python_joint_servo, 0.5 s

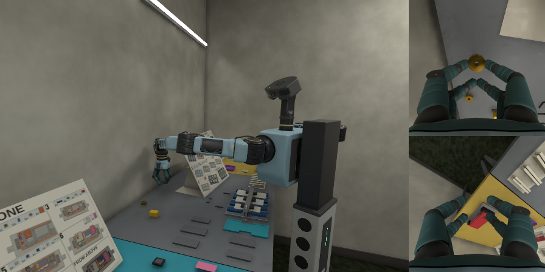R joints 78 117 -72 127 93 -84 -53, 313 -478 160, 16 -7 -99, 43 90 0, 34, tips 19 -25 131, 19 25 131, -19 25 131, -19 -25 131. L joints 95 39 -108 58 102 -79 45, 596 329 73, 0 0 -100, -88 -48 0, 23, tips 19 19 131, 19 -20 131, -19 -7 126, -19 6 127. Torso joints 643. Base. Camera -434 984 521, 72 -68 -15, -69 -73 2
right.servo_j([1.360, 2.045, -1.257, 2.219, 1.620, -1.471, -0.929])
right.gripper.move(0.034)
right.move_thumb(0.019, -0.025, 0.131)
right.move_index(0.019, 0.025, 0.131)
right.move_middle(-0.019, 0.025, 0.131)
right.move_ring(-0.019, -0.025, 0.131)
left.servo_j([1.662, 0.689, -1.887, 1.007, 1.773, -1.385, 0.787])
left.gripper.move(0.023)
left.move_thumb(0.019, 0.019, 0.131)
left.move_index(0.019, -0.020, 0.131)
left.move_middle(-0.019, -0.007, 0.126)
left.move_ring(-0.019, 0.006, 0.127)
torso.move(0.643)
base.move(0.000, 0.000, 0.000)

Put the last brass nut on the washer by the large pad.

right.servo_j([1.361, 2.049, -1.257, 2.221, 1.622, -1.469, -0.932])
right.move_index(0.019, 0.024, 0.131)
left.servo_j([1.669, 0.691, -1.885, 1.012, 1.773, -1.394, 0.790])
left.gripper.move(0.008)
left.move_thumb(0.019, 0.009, 0.127)
left.move_index(0.019, -0.004, 0.125)
left.move_middle(-0.019, -0.004, 0.125)
left.move_ring(-0.019, 0.003, 0.125)
base.move(-0.003, -0.001, 0.004)
